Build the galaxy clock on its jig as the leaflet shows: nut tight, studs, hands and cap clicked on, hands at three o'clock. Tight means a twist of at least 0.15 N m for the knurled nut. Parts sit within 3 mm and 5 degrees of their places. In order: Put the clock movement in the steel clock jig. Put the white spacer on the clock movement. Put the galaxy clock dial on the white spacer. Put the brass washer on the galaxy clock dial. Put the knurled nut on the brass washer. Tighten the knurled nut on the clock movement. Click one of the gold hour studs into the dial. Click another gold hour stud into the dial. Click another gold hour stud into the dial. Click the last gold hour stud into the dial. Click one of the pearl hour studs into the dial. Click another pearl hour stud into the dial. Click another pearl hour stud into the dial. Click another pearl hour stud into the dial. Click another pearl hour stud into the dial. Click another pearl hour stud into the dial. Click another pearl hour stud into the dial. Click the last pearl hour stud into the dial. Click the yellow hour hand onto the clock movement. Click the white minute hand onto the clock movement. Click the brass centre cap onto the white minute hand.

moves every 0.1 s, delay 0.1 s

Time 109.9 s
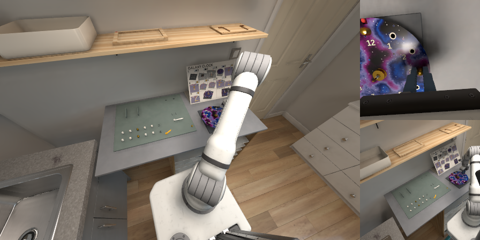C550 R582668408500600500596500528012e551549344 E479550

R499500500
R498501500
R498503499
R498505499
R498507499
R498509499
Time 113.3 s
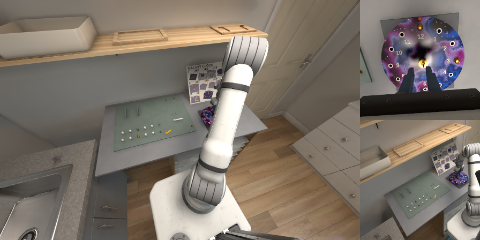C550 R553657399501600500596499528024e534534335 E479550

R446499484
R446499483
R445500483
R445501483500500501500
R445502484
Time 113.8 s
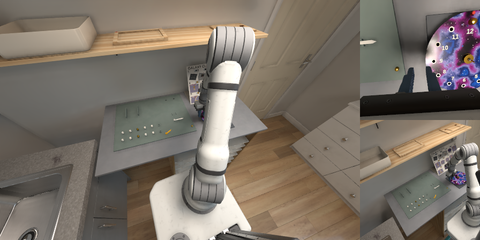C550 R526657390501600500596499528024e521529329 E479550

R445502484
R445502484
R445502483
R446504483
R446504483
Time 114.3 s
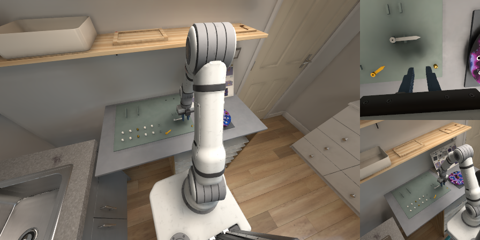C550 R498659381501600500596499528024e508527325 E479550

R445505484
R445505484
R445506483
R445506483
R445507484
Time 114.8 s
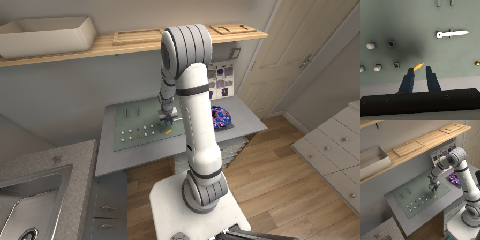C550 R468662372501600500596499528024e495528323 E479550

R445507484
R445508484
R445507484
R446508484499500502500
R448507485
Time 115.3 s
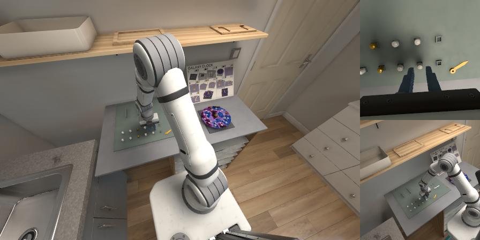C550 R441666363500600500596500528024e480533321 E479550

R454507486
R461505488
R471504491
R480502494
R489501497
